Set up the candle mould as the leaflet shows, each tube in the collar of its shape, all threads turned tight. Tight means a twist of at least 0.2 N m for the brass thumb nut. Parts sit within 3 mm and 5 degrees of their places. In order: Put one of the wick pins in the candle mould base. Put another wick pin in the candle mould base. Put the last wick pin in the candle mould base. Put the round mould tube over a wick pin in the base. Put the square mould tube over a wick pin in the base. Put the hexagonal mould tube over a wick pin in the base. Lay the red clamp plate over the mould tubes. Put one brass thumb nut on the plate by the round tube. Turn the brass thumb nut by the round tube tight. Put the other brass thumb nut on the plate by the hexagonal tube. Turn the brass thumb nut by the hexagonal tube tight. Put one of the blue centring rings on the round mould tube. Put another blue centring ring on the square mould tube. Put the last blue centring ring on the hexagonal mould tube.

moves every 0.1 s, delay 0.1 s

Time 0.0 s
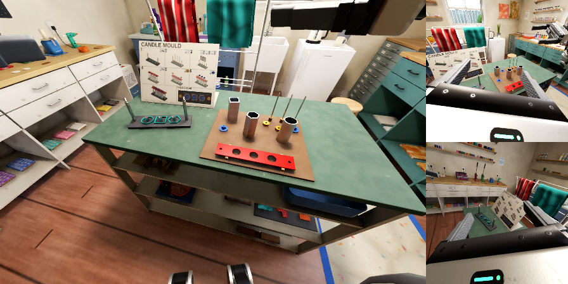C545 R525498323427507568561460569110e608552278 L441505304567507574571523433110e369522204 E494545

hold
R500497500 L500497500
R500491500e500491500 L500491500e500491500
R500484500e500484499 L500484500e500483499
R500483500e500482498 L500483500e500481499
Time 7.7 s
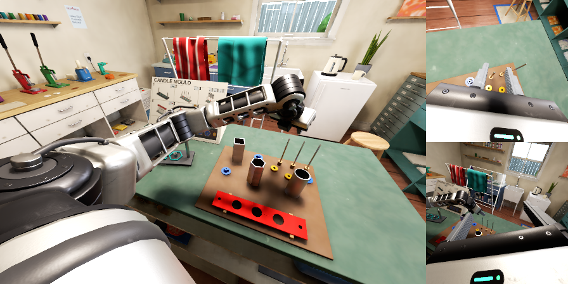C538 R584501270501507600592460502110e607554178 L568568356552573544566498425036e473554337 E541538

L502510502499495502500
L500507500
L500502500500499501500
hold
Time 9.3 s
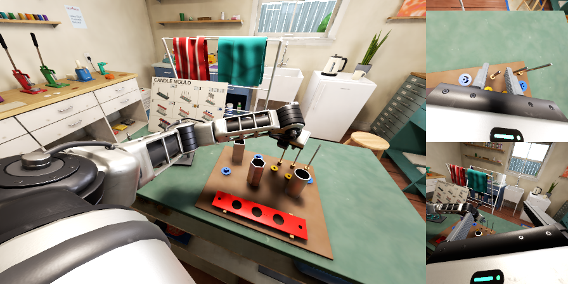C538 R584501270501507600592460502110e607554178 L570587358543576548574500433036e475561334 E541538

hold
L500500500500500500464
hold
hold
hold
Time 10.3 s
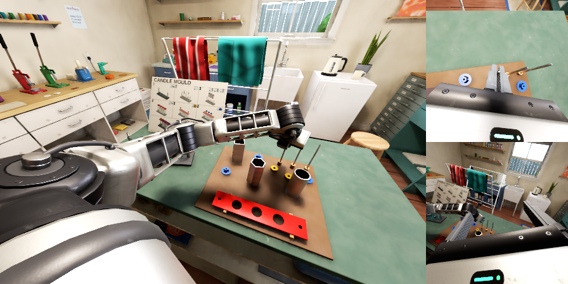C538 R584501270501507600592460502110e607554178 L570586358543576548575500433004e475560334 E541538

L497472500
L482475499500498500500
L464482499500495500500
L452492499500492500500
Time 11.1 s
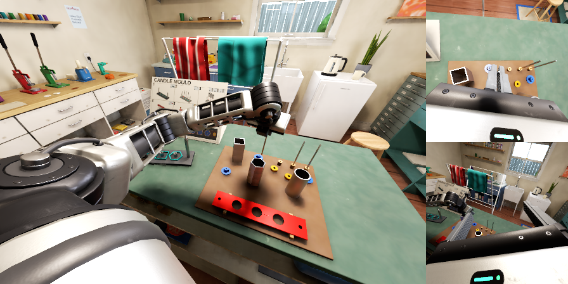C538 R584501270501507600592460502110e607555178 L544572357537576554583500444004e457556339 E541538

L446503499499491500500
L445502500500491500500
L445502501500491501500e451485489
L446502502500490501500e450480486
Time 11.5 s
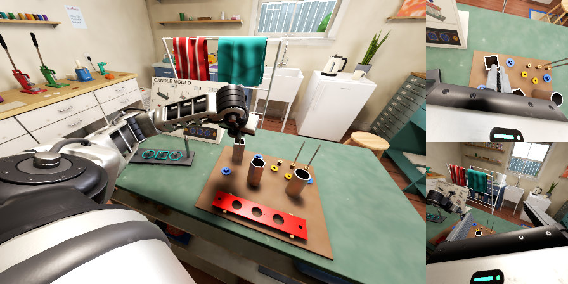C538 R584501270501507600592460502110e607555178 L520573357530576558589499455004e436554337 E541538

L446502503500490500500
L446502504499491500500
L446501506499491501500
L447501507500491501500
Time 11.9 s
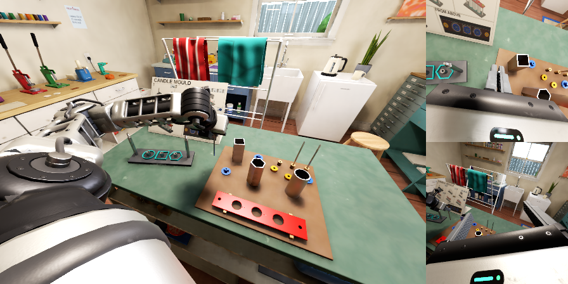C538 R584501270501507600591460502110e607555178 L496574359521576561595500468004e414543329 E541538

L447501507500492500500
L447501508500492500500e470455458
L447501510500491500500e477461458
L447501512500491500500e485467461
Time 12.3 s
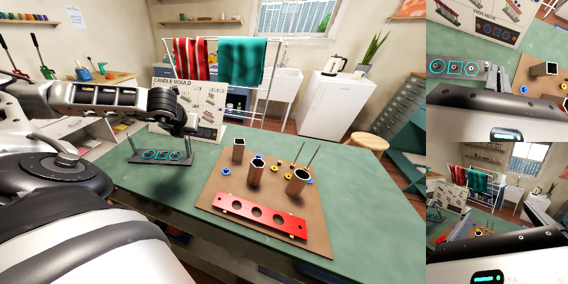C538 R584501270501507600591460502110e607555178 L473575363512576563598500481004e396523312 E541538

L447501512500491501500
L448501512500491500500
L448501512500491500500
L451501511500492500500
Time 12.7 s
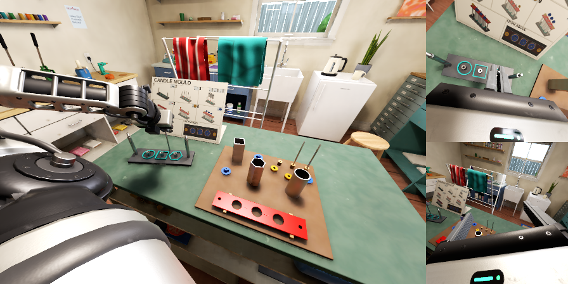C538 R584501270501507600592460502110e607554178 L450575369503576565600500495004e390510296 E541538

L456501510500492501500
L462501508500493501500
L470503507500495500500
L481506504500497500500
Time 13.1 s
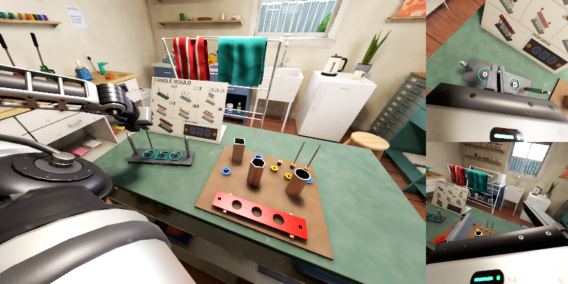C538 R584501270501507600592460502110e607554178 L430576373496576564600500507004e389505288 E541538

L491509502500497500500
L497507501
hold
hold
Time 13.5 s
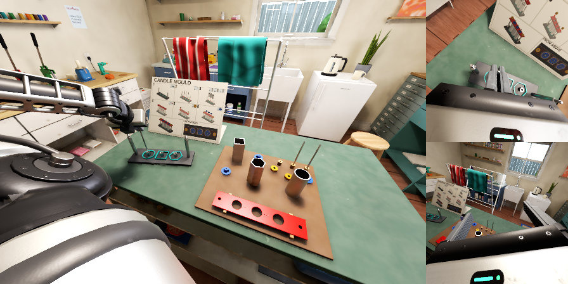C538 R584501270501507600592460502110e607554178 L424579375493576564599500511004e389506287 E541538

hold
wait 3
L500502499
L501505499
L501506499
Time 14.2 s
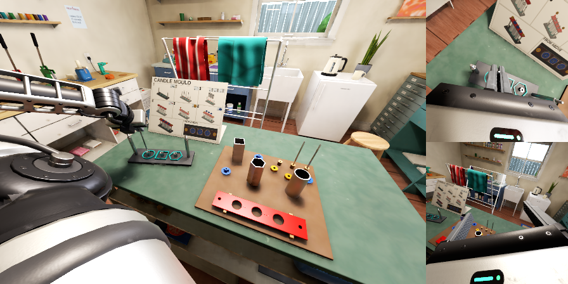C538 R584501270501507600592460502110e607554178 L424579375493576564599500511004e389506288 E541538

L500507500
L500508500
L500509500
L500509500
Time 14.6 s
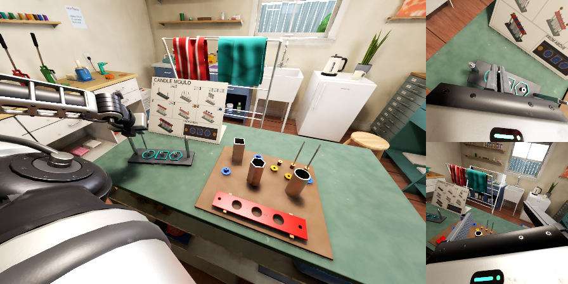C538 R584501270501507600592460502110e607554178 L425582375493576564599500511004e389507289 E541538

L500508500
L500505500
hold
hold
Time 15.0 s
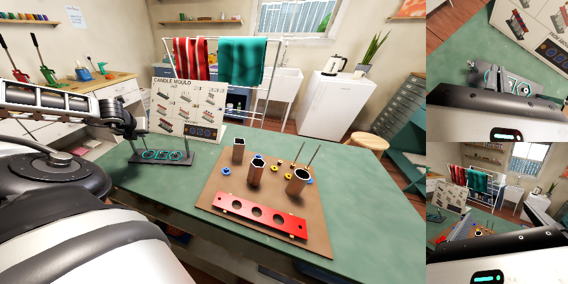C538 R584501270501507600592460502110e607554178 L425586375493576564599500511004e389509290 E541538

hold
L500500500500500500514
hold
hold
hold
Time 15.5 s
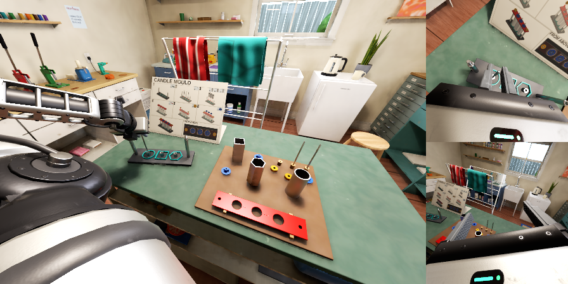C538 R584501270501507600592460502110e607554178 L425586375493576564599500511018e389509290 E541538

hold
hold
hold
L500487500
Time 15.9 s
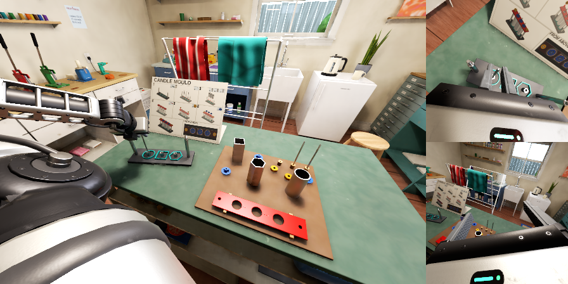C538 R584501270501507600592460502110e607554178 L425586375493576564599500511018e389509290 E541538

L501473500
L505461499
L511456498500501500518
L528469497500504500500
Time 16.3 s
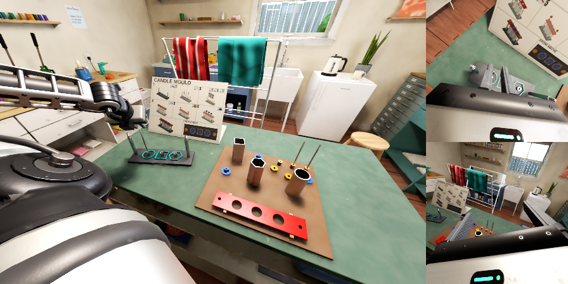C538 R584501270501507600592460502110e607554178 L426575375493576564599500511018e389505286 E541538

L545486496500507500500
L554497495500509500500
L555500494500510500500
L555501494500509500500
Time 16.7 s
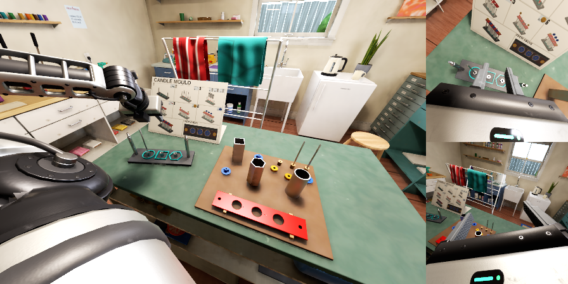C538 R584501270501507600592460502110e607554178 L446566372500576565600500499036e391505291 E541538

L555502494500509500500
L555503494500509500500
L555502494500509500500
L555502494500510500500
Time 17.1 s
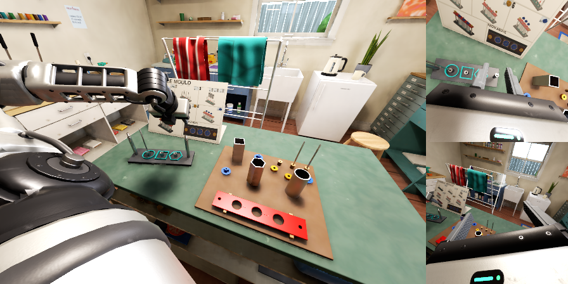C538 R584501270501507600592460502110e607554178 L470567368509576564599501486036e396517309 E541538

L555502495500509499500
L555502495500509499500
L555502494500509500500
L556502493500509500500
